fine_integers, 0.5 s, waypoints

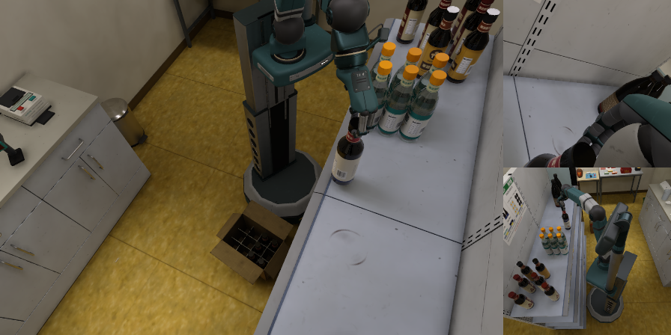R 602 -195 1521, 0 0 -100, 93 -37 -1, 25, tips 18 27 124, 20 68 125, 4 66 125. Base. Camera 900 -599 2104, -49 21 -85, 53 84 -10
60203,-19519,152072,-25929,-17637,9,2462,1781,2717,12418,2012,6787,12534,415,6572,12483,0,0,0

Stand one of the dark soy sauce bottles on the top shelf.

65357,-11303,151960,-24519,-19562,-110,971,1894,5713,11320,1978,4463,11650,432,5743,12167,1,-3,1
